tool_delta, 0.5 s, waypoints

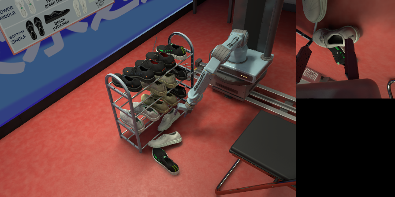R 110 1429 1361, -41 91 -8, 91 41 -2, 63. Base. Camera 1593, -7 67 74, 99 10 0

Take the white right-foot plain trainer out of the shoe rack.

R503480589552513547500
